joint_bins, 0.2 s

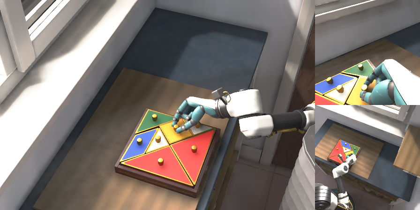R joints -16 13 124 -24 -60 107, 416 -338 69, 72 19 -67, 24 -97 -2, 3, tips 15 34 125, 16 60 125, 7 45 63, -10 43 56, -22 41 51. Torso joints 332. Base. Camera 678 507 1084, -16 -67 -72, -97 23 0

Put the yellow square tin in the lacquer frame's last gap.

128 128 128 128 128 128 10 127 116 131 127 139 131 128 128 128 128 128 128 128 128 128 128 128 128 128
